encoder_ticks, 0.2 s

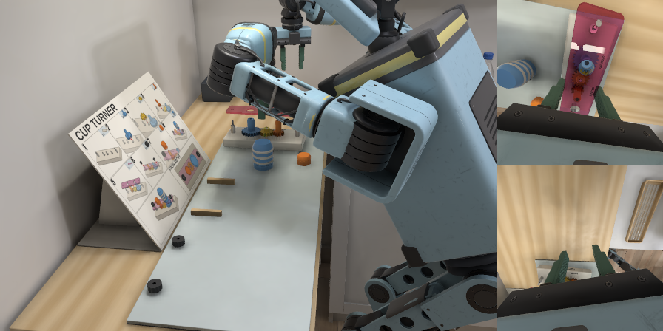R joints 137 52 -84 96 -78 107 -80, 515 -301 1038, 1 0 -100, -79 -61 -1, 45. L joints 137 -1 -96 78 107 -88 95, 490 -74 963, 0 1 -100, 30 -95 -1, 55. Torso joints 353. Base. Camera -178 1049 1452, 49 -75 -45, -85 -53 -5
3605,2638,1090,3146,1163,3260,1133,45,3606,2040,960,2932,3261,1043,3127,55,353,0,0,2048

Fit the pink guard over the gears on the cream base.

3605,2637,1090,3146,1163,3259,1134,45,3594,2041,955,2938,3249,1058,3136,44,353,0,0,2048
